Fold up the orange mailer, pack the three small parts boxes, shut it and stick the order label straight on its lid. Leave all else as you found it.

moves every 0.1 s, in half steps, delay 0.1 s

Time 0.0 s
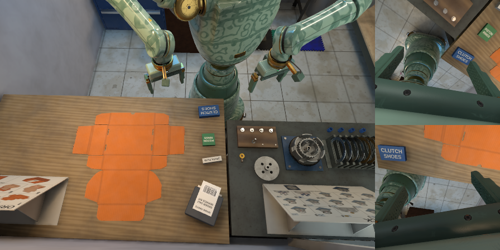C566 R482679369500600501408500462110e438588414 L573673366499600499408499461110e634612405

hold
L499500502
L496500502501498503500
L491500504502494508500
L484498507505490512500e505498503
R501498503 L478498510507488516500e503498502
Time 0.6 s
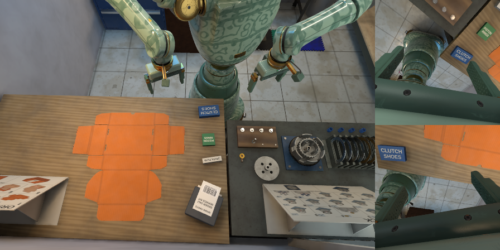C566 R482679369500600501408501462110e438589414 L572673366497600500409497459110e634613405

L470496513509484521500e508502502
L463494516510478527500e512504502
L458490517513474530500e515510502
L452484516518470533500e517512503
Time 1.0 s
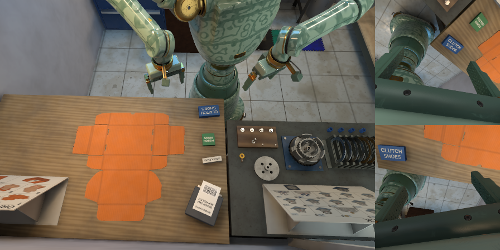C566 R482679369500600501408500462110e438589415 L565672369481598505416486448110e636612406

R500500500 L445476515522464538500e519512504
Re500496496 L443466511526458543500e520512505
Re503498499 L442456509533454547500e524514507
L443446502540450548500e525514505
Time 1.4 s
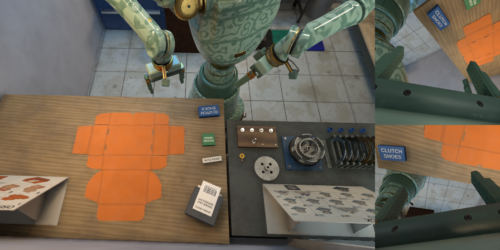C566 R482679369500600501408501461110e438588414 L554667372452587511439476424110e640614406

L447434493545444551500e527514509
L454424480551440552500e529516510
L465416469560436552500e529518510
L478414453568434555500e531522511
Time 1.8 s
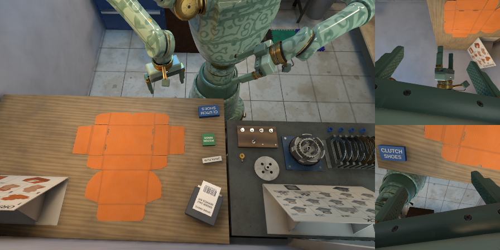C566 R482679369500600501408501461110e439588414 L542653370420559509483492402110e644617408

L496414438573434558500e529524510
L514418423579432559500e530522512
L534430411585432560500e530526512
L554448404592432561500e532524516
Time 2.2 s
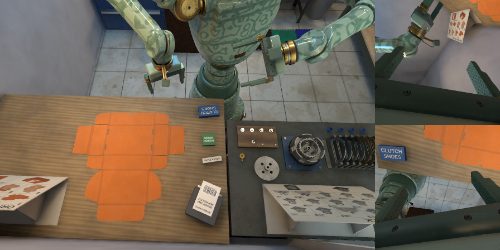C566 R483679369500600501408500462110e439588414 L541634356403521485524548416110e650621410

L574470402595432563500
L592492403597432564500
L603520411598434563500
L610546424600434564500
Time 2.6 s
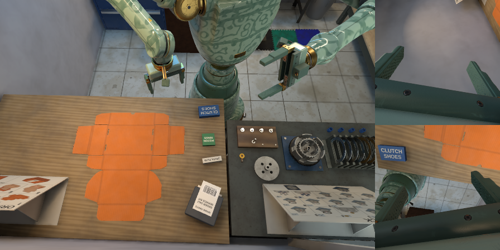C566 R483679369500600501408501462110e439588414 L556627335416503445514598483110e657625413

L612570441598434563500e525524517
L612590465599434561500e528526520
L613604488596434557500e524524518
L612606509591432550500e525518521
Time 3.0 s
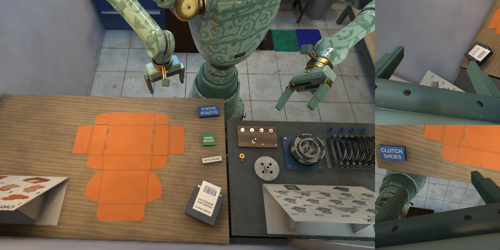C566 R482679369500600501408501462110e439588414 L581642322446522419459577548110e662629417

L613602528585430541500e526518524
L610592544575432534500e522512522
L603584558570434526500e523510525
L590574572566440521500e519510523
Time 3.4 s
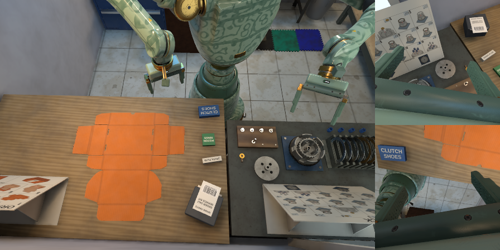C566 R482679369500600501408501462110e439588414 L605664328474560424414521547110e668634423

L578564581562444517500e519510523
L567554584557450514500e518508522
L560544585552454509500e516508521
L554534583548458504500e514508520
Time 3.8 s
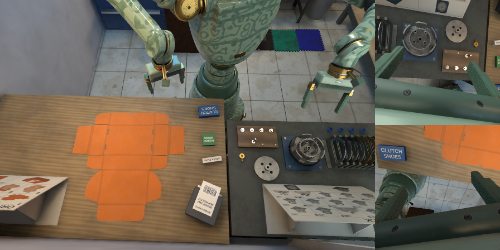C566 R482679369500600501408501462110e439588414 L623678344489586451401493510110e673636428

L545526579542464503500e510508515
L540518571538470501500e510506515
L534512565532476500500e510504515
L530508556526480499500e510504515
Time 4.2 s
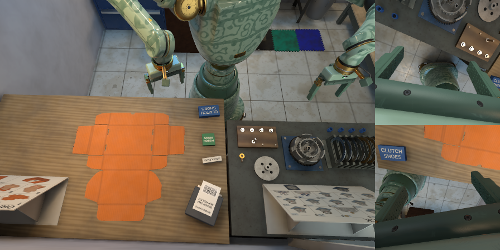C566 R483679369500600501408501462110e439588414 L633684361496598478403491479110e676638433

L526504547523482497500e506504510
L522502538520486497500e503502506
L517500530515490497500e503502506
L513500521511494497500e502502504
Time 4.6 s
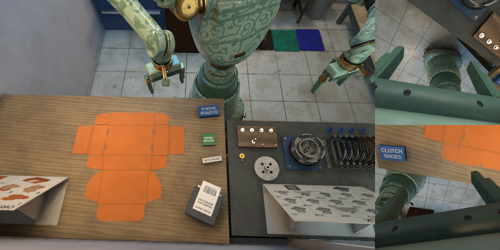C566 R483679369500600501408500462110e439588414 L639686372499600495406497465110e678639436

L509498512505496499500e502500504
L503498506503498499500
L501500503
hold
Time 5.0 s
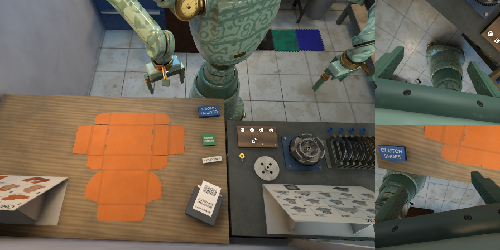C566 R483679369500600501408500462110e439588414 L641686375500600500408500462110e678639436

hold
hold
hold
R506500501500504496500
R513502501502510492500
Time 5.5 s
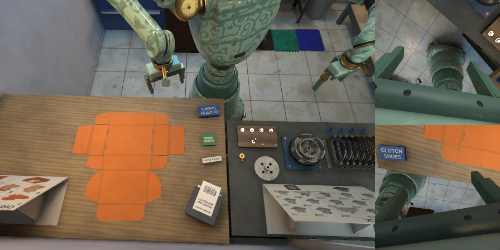C566 R483679369501600501408501462110e439588414 L641686375500600500408500462110e678639436

R523504499503516486500
R535504499505522480500e488520493
R544504500508530474500e489520491
R556502499512536470500e485528487
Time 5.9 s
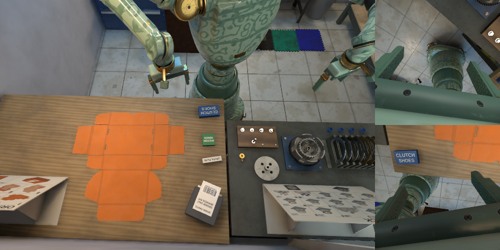C566 R489680369513599503404514476110e437591413 L641686375500600500408500462110e678639436

R564498497515542465500e481536485
R573494493520550461500e479540484
R578488489527554456500e479546481
R582480485535560451500e480552479
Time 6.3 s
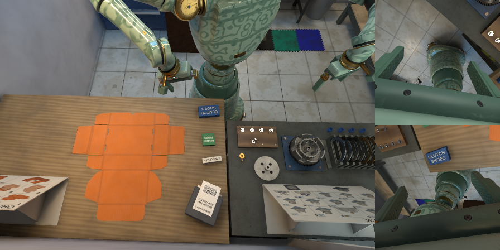C566 R504679368541591507409540514110e433598410 L641686375500600500408500462110e678639436

R585470477543564449500e480558479
R586460471551568446500
R584452462561570445500
R578448452574570443500
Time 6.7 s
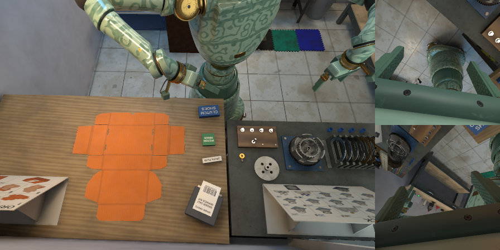C566 R523672362576565506450552569110e429611404 L641686375500600500408500462110e678639436

R569446443585568440500
R558446434595566439500
R550452425606562439500
R542462418616556437500
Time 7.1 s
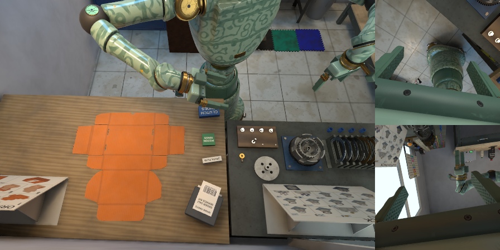C566 R537660349596527492509498600110e428627397 L641686375500600500408500462110e678639436

R537478415623550437500
R532496415631544436500
R534514420637538437500
R539534428643532439500
